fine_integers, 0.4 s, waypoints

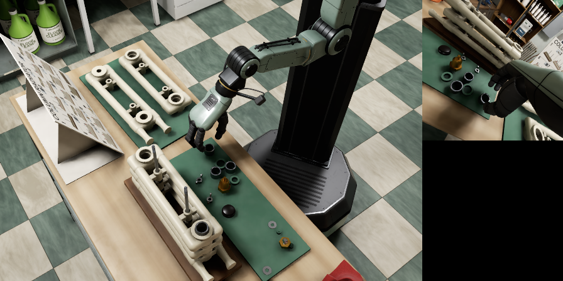R 475 -236 70, 0 -1 -100, 84 -54 0, 45, tips 19 24 148, 31 88 150, 8 88 149, -14 49 80. Base. Camera 1227 77 1126, -56 -23 -79, -38 93 0
47454,-23640,7026,27525,15026,-12,4465,1929,2428,14840,3102,8807,15001,763,8801,14944,-1355,4858,7964,0,0,0

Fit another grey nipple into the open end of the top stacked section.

47437,-23687,4529,27598,15056,-20,4456,1935,2408,14854,3059,8870,14971,760,8870,14917,-1353,4864,7945,0,1,-3
